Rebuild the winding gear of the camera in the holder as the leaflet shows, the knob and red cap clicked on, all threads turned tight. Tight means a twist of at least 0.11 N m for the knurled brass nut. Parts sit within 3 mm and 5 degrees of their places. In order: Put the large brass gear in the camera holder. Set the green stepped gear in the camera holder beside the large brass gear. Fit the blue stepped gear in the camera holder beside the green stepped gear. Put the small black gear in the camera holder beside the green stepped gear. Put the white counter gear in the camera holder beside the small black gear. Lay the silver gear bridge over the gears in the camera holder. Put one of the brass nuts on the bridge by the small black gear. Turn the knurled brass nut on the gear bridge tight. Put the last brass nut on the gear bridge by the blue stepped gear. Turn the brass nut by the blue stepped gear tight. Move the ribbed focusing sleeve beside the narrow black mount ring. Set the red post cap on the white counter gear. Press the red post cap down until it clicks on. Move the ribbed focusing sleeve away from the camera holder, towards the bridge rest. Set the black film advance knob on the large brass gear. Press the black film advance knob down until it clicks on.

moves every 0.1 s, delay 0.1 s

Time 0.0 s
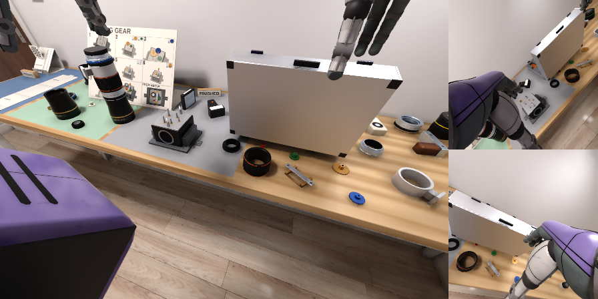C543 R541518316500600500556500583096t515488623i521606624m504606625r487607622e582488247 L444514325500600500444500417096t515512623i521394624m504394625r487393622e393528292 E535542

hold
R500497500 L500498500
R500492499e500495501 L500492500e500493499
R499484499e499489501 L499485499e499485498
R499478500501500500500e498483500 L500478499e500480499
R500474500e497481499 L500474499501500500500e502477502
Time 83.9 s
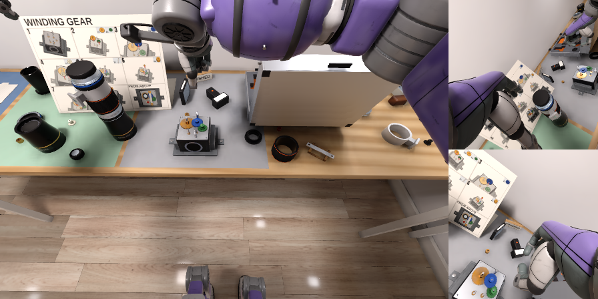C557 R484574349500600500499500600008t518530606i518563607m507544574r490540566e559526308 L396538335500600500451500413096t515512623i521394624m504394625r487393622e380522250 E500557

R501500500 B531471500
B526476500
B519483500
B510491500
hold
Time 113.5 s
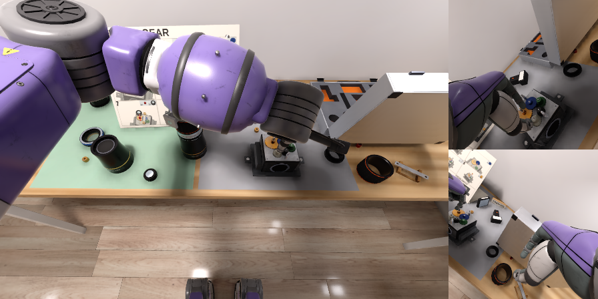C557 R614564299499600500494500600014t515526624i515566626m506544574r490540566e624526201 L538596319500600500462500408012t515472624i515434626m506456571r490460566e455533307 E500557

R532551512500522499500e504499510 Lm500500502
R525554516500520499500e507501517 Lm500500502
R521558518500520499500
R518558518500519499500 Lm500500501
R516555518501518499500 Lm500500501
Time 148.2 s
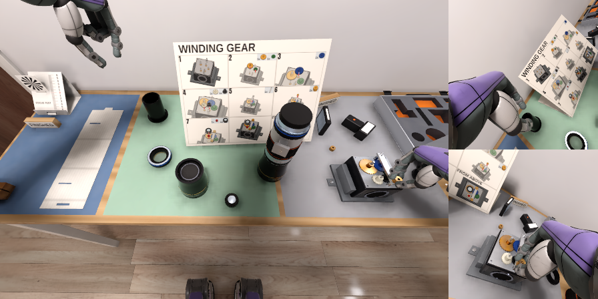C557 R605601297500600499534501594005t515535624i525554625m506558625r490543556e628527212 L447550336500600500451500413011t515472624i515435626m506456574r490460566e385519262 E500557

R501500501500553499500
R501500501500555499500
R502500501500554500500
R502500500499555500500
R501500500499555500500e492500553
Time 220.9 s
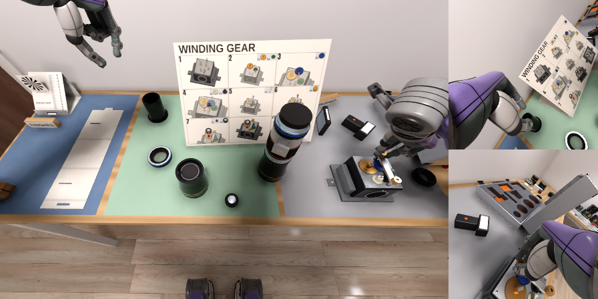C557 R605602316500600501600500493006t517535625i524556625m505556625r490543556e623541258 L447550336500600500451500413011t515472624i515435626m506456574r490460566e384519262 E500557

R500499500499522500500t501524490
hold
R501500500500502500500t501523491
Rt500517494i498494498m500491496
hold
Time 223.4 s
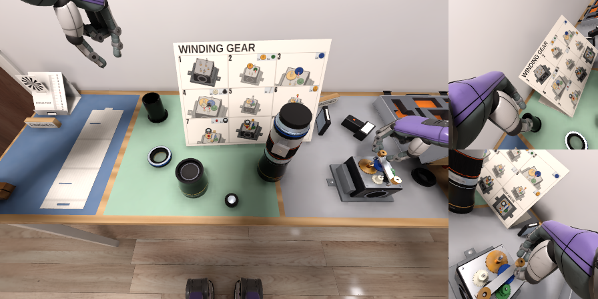C557 R605602316500600499444501583019t515530624i523564625m506564626r490540566e630525232 L447550336500600500451500413011t515472624i515435626m506456574r490460566e384519262 E500557

R499499501500456501500
R499500500500450500500
R500500500500445500500
R500500500500443500500
R500501500500444500500e485518546
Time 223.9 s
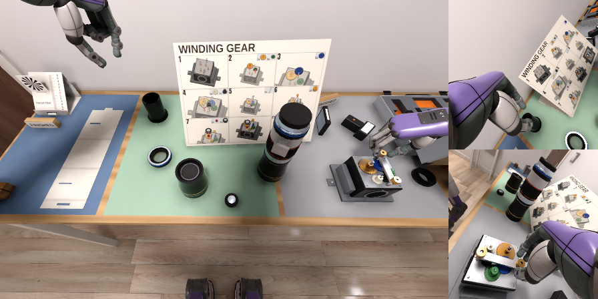C557 R605602316499600500400499507019t515530624i523564625m506564626r490540566e626537251 L447550336500600500451500413011t515472624i515435626m506456574r490460566e384519262 E500557

R500501500500443499500
R500500501500443498500
R500500500499444498500
R501501500499449498500
R501501500500459499500e491499516
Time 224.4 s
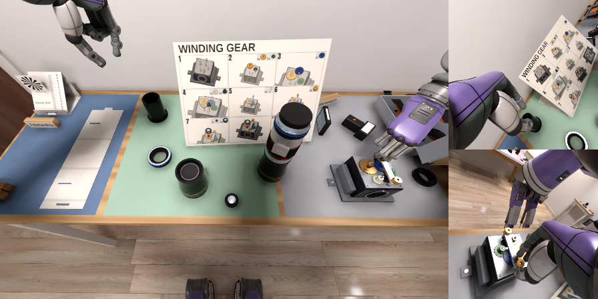C557 R605601316499600500445499417019t515530624i523564625m506564626r490540566e617542270 L447550335500600500451500413011t515472624i515435626m506456574r490460566e384519262 E500557

R501500500500473499500
hold
R500501500500497499500
hold
hold
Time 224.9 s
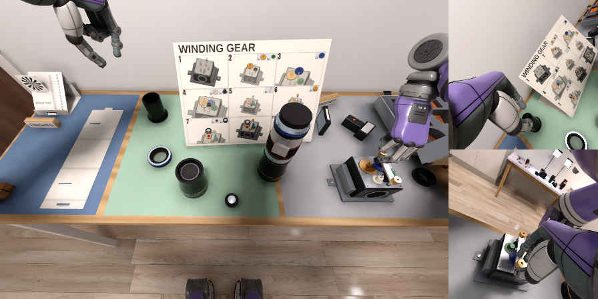C557 R605602316500600500475500403019t515530624i523564625m506564626r490540566e616541272 L447550336500600500451500413011t515472624i515435626m506456574r490460566e384519262 E500557

R500500500500502500500t500505500i500495500m500494500
R500500500500503500500
R500500500500503500500t500505500i500495500m500494499
R500500500500506500500t500499500i500494500m500494499
R500500500500514500500t500499500m500499500
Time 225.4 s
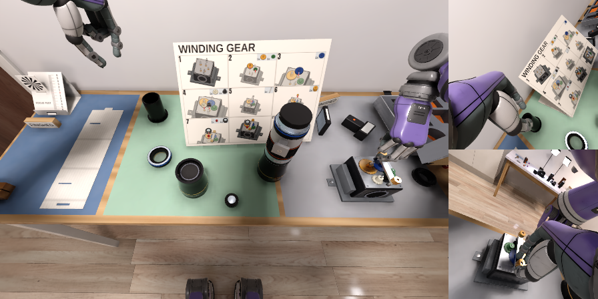C557 R605602316500600500469500405010t515533625i524558626m506558626r490540566e616541271 L447550336500600500451500413011t515472624i515435626m506456574r490460566e384519262 E500557

R501500500500525500500t500506498i500498499m500498499
R501500500500538500500t501516495i499495497m500494496r500501498
R500501500500549500500t502522493i498492496m499490495r500500497
R500500500500554500500t503522492i498490496m499488494r500500497e517492468
R500499500501554500500t503522492r500500497
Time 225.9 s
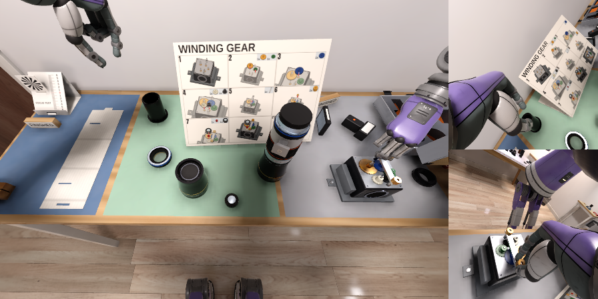C557 R605602316501600499418500442007t515535624i524556625m506558625r490540563e622540262 L447550336500600500451500413011t515472624i515435626m506456574r490460566e384519261 E500557

R499499500501555500500r500500497
R499499500501556501500r500500497
R500500500500556501500r500501497
R500500500500555500500
R500500500501550500500
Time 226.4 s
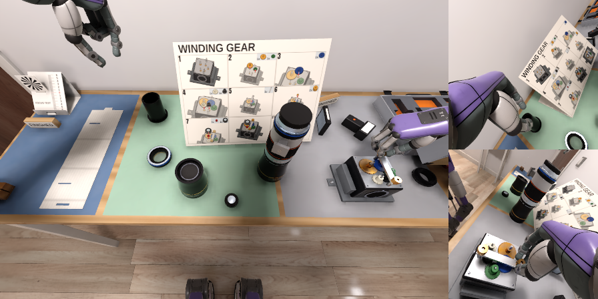C557 R605602316500600499409501541006t515536624i524556625m505557625r490541559e629530238 L447550335500600500451500413011t515472624i515435626m506456574r490460566e384519262 E500557

R500500500501543500500r500501498
R500500500500539500500
R500500501500533500500
R500500501501530500500t501521492r500501499
R500500500501528501500e500497492
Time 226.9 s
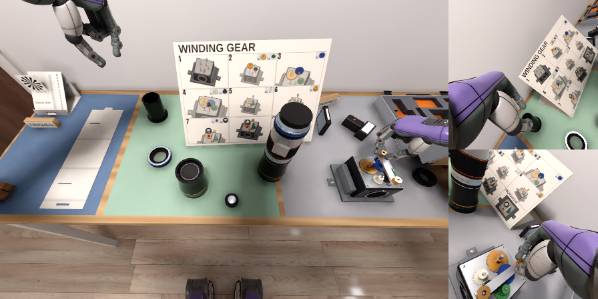C557 R605602316501600499460501592006t516536624i524556625m505557625r490542556e629521229 L447550335500600500451500413011t515472624i515435626m506456574r490460566e385519262 E500557

R500500500500529501500
R500500501500531500500
R500500501500533500500
R500500501500534500500
R500500501500542500500
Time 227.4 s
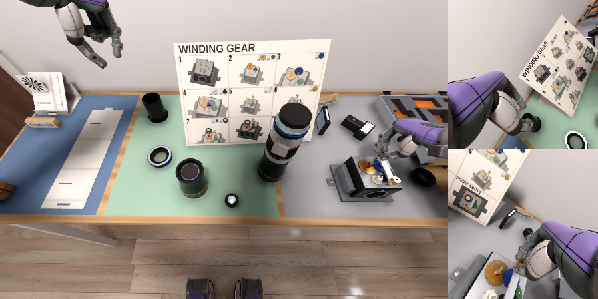C557 R605602316500600500516500599006t515536624i524556625m505557625r490543556e630524230 L447551336500600500451500413011t515472624i515435626m506456574r490460566e384519262 E500557

R501500501500550500500
R501499501501555500500
R501499501500556500500
R501500501500556500500
R501500501499556500500
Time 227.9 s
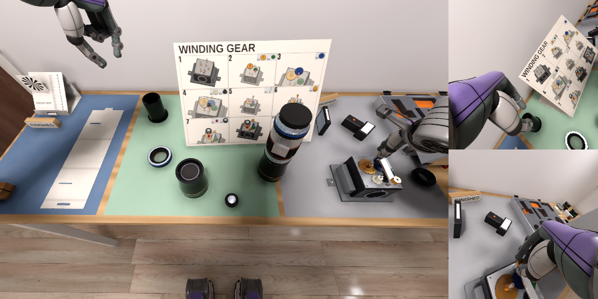C557 R605602317499600501594500535005t511536624i524555625m506557625r490543556e627537249 L447550336500600500451500413011t515472624i515435626m506456574r490460566e384519262 E500557

R501499500499546499500t507521491
R501499500499534499500
R501500500499519500500t510521492m500488494e494504514
hold
hold
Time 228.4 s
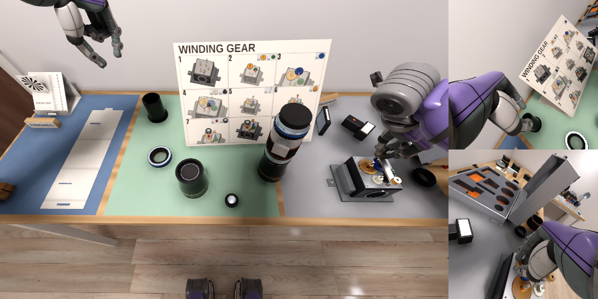C557 R605602317501600500599499484005t510536624i524554624m506558625r490543556e622543260 L447550336500600500451500413011t515472624i515435626m506456574r490460566e384519262 E500557

hold
R500499499500498500500t508518494i498495498m499490495
R500499499500495500500t503507498i499498499m500496498
R501500499500486500500t500499500i500501500m500501500
R500500499500475501500t500499500
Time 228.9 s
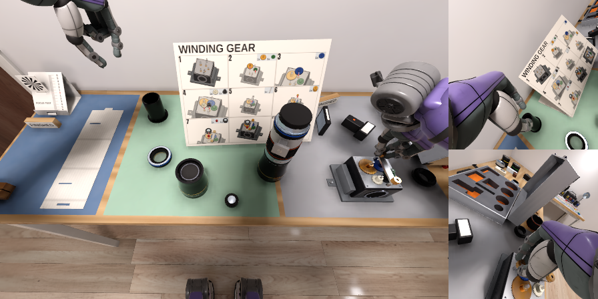C557 R605602317501600500599499490007t510535624i524555625m506559626r490543556e623542258 L447550336500600500451500413011t515472624i515435626m506456574r490460566e384519262 E500557

R500500499500461501500t500499500i500502500m500502500
R500500499500450500500t500499500i500502500m500502500
R500500499500444500500t500497500i500505500m500505500r500500501
R500500499500442501500t503497500i500506501r500498505
R499500499500443501500t504498500r500497506
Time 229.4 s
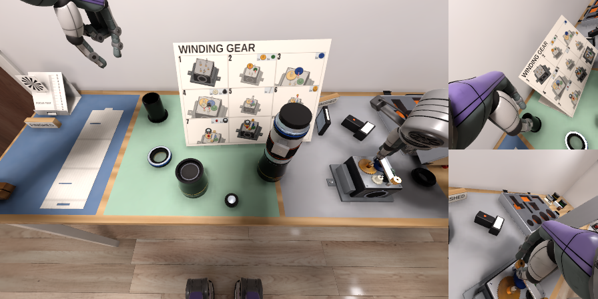C557 R605602317500600500567500574017t511530624i524561625m506563626r490542557e629530238 L447550336500600500451500413011t515472624i515435626m506456574r490460566e384519262 E500557

R499500500500445501500r500498507
R499499500501454501500t502500500r500499505
R500499500501465501500
R500500500500469501500r500500502e499487498
R501500500501471500500e499486503
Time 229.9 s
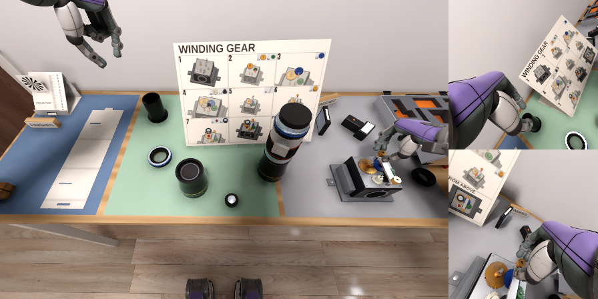C557 R605602316500600499500501600019t514529624i524563626m506564626r490540565e629520229 L447550336500600500451500413011t515472624i515435626m506456574r490460566e384519262 E500557

R501500500501473500500i499501500
R501499501501474500500
R500500501500474500500
R500500501500475500500
R499500500500469501500
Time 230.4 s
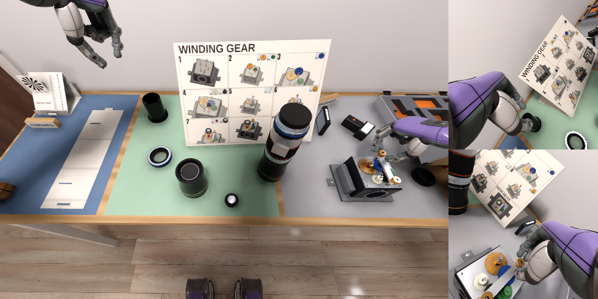C557 R605602316500600500452500588020t515530624i523564626m506564626r490540566e629521232 L447551336500600500451500413011t515472624i515435626m506456574r490460566e384519262 E500557

R499500500500461500500
R499500500500454500500
R500500500500448500500
R500500500500449500500
R500501500500458500500
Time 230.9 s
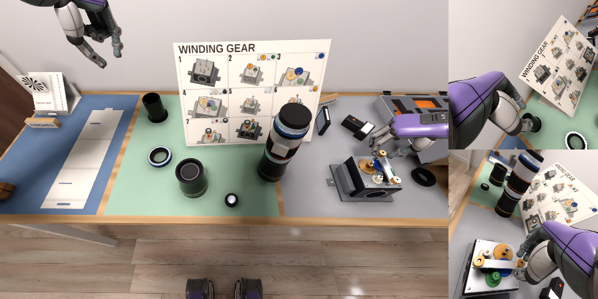C557 R605602316500600500404500527020t515530624i523564626m506564626r490540566e628537245 L447550336500600500451500413011t515472624i515435626m506456574r490460566e384519262 E500557

R500502500499470499500
R501501500499485499500
hold
hold
Ri500498500m500498500
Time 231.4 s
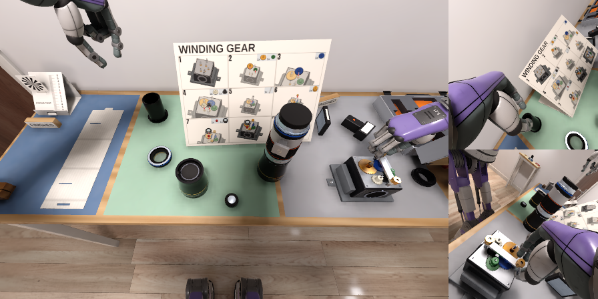C557 R605602317500600499400500491019t515530624i523563626m506564626r490540566e625542252 L447550336500600500451500413011t515472624i515435626m506456574r490460566e384519262 E500557

R499501500500501500500t500504500i500495500m500494500
R500501500500502500500i500495500
R500500500500503500500t500504501i500494500m500494500
R500500500500504500500t500504501i500494500m500494500
R500500500500505500500t500501499i500498499m500498499
R501500500500510500500t501510496i499495498m500495497r500500499
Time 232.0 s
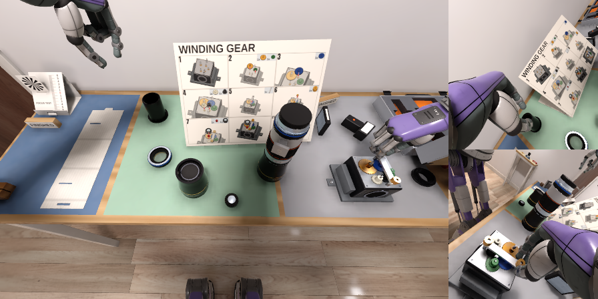C557 R605602317499600500400499497010t515533625i524557626m506558626r490540566e626541250 L447551336500600500451500413011t515472624i515435626m506456574r490460566e384519262 E500557

R501500500500517499500t502520492i498492496m499491495r500500497
R500500500500525500500t503525490i498488495m499488494
R500500500500530500500m499488494r500500497
R500499500501533500500t506524490m499487493r500500497
R500499500501534500500m499486493
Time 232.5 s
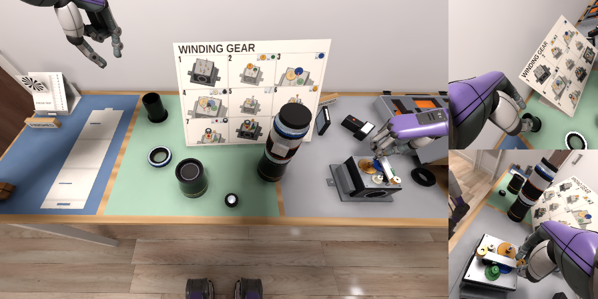C557 R605603316500600499407500537006t511535623i524555625m506558626r490540562e629532240 L447550336500600500451500413011t515472624i515435626m506456574r490460566e384519262 E500557

R500499501500533500500t509523491r500500497
R500499501500532500500t509523491
R500499501501527500500t510523491i497490496r500501497
R500499500501520500500
R499499500500510500500
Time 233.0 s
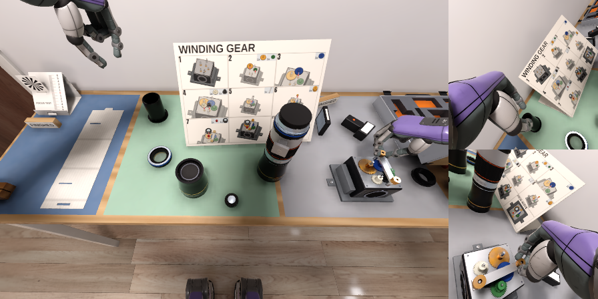C557 R605603316500600500441500580004t510537623i525555625m506556625r490541558e629522233 L447550336500600500451500413011t515472624i515435626m506456574r490460566e384519262 E500557

Rt512523491i496488495r500501499
hold
hold
Rt507512496i498494498m500494497
Rt500501500i501500500m500499500
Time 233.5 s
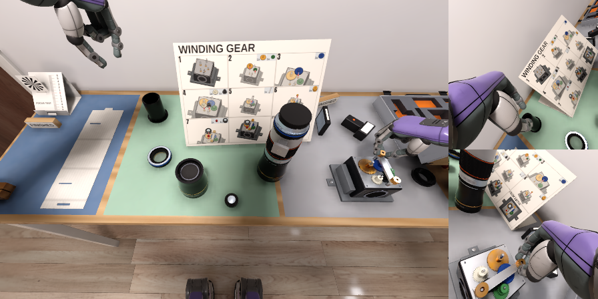C557 R605603316500600500445500583006t510535623i524556625m506557625r490542557e629521233 L447550336500600500451500413011t515472624i515435626m506456574r490460566e384519262 E500557

Rt500499500i501501500m500501500
Rt501499500i500502500m500501500
Rt501499500i500502500m500502500
Rt501498500i500503500m500503500
Rt503496500i500505500m500505500r500499504
Rt505496500r500499505
Rt504498501r500498506
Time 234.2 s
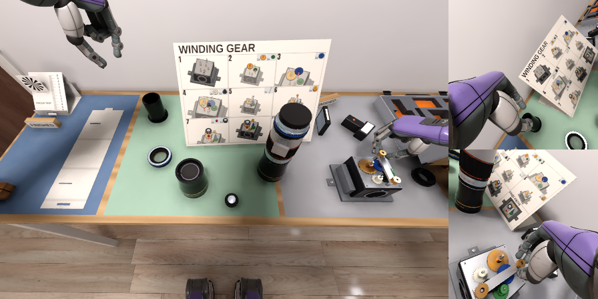C557 R605602316500600500445500584017t512530624i525562625m506563626r490541560e629521233 L447551336500600500451500413011t515472624i515435626m506456574r490460566e384519262 E500557

Rr500499505
Ri499501500r500500504
Rt501500500
R501492498
R502478493r500500501
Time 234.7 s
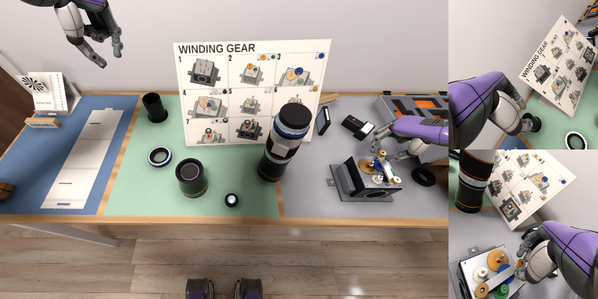C557 R605601316500600500445500584019t515530624i524564625m506564626r490540565e629520232 L447551336500600500451500413011t515472624i515435626m506456574r490460566e384519262 E500557

R505468481e496474478
R508466465
R510468460
R508474465
R505484478
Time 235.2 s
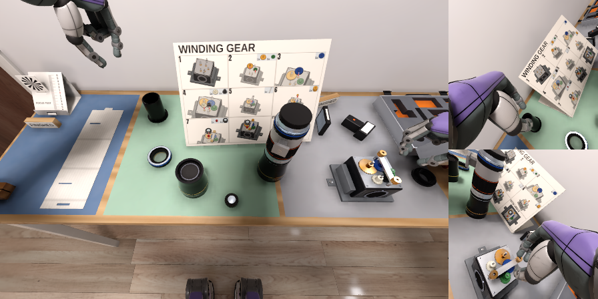C557 R609584300500600500445500584019t515530624i524564625m506564626r490540566e625504216 L447550336500600500451500413011t515472624i515435626m506456574r490460566e384519262 E500557

R502494491
hold
hold
hold
B499499500
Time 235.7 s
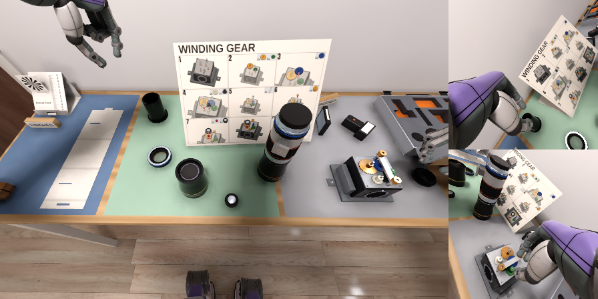C557 R609583298500600500445500584019t515530624i524564625m506564626r490540566e624503213 L447550336500600500451500413011t515472624i515435626m506456574r490460566e384519262 E500557

B498496500
R501500500 B496492500
B494488500
B492484500
B489480500
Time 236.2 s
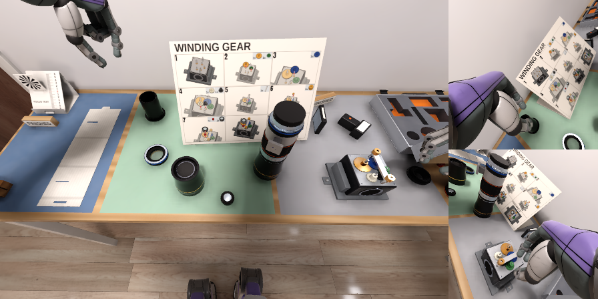C557 R610583298500600500445500584019t515530624i524564625m506564626r490540566e624503213 L447550336500600500451500413011t515472624i515435626m506456574r490460566e385519262 E500557

B487476500
B486473500
B485470500
B484468500
B483466500
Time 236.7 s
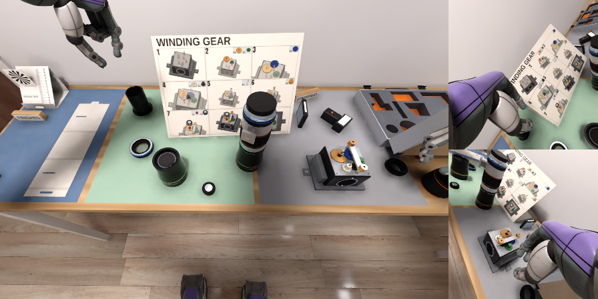C557 R610583298500600500445500584019t515530624i524564625m506564626r490540566e622503214 L447550336500600500451500413011t515472624i515435626m506456574r490460566e383519262 E500557

B482464500
B481463500
B480461500
B481462500
B481462500
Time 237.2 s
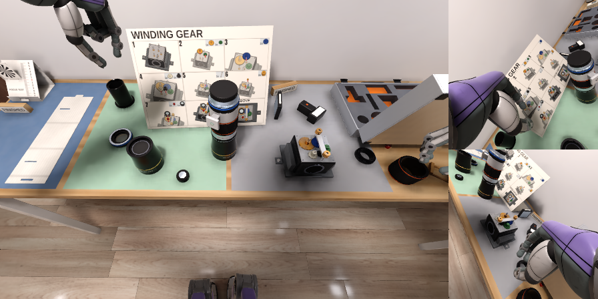C557 R610583298500600500445500584019t515530624i524564625m506564626r490540566e624503213 L447550336500600500451500413011t515472624i515435626m506456574r490460566e384519262 E500557

B481463500
B482464500
B482466500
B483468500
B484470500
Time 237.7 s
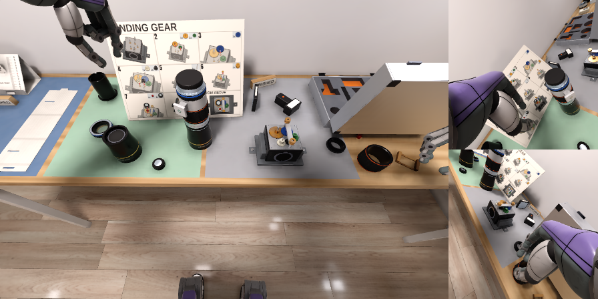C557 R610583298500600500445500584019t515530624i524564625m506564626r490540566e624503213 L447550336500600500451500413011t515472624i515435626m506456574r490460566e384519262 E500557

B487473500
B488476500
B489479500
B491483500
B494487500
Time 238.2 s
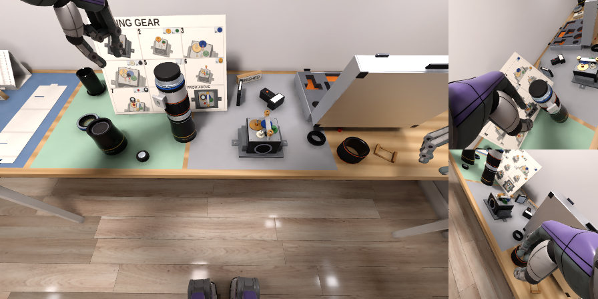C557 R610583298500600500445500584019t515530624i524564625m506564626r490540566e624503213 L447550336500600500451500413011t515472624i515435626m506456574r490460566e384519262 E500557

B496491500
B498495500
hold
hold
hold
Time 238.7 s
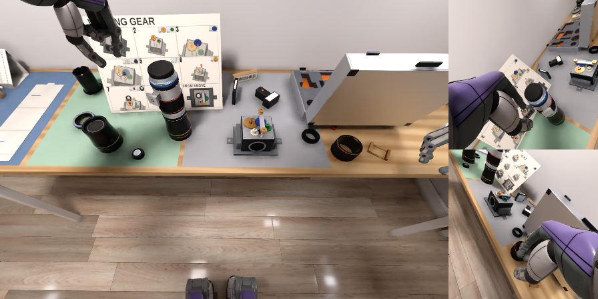C557 R610583298500600500445500584019t515530624i524564625m506564626r490540566e624503213 L447550336500600500451500413011t515472624i515435626m506456574r490460566e384519262 E500557

hold
hold
hold
Rt500496501i500506502m500497497
Rt500483502i498520503m499485485
